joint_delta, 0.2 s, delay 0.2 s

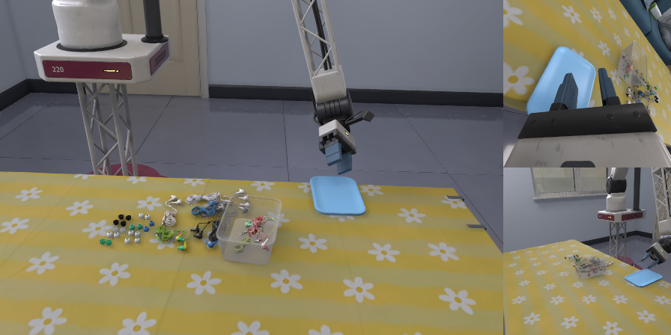R joints -73 36 52 73 83 -62 110, 429 750 82, 91 -2 -41, 29 -66 69, 36. Camera 1315 558 558, -87 -3 -49, -4 100 2

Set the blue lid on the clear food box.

R435545480514510379304500
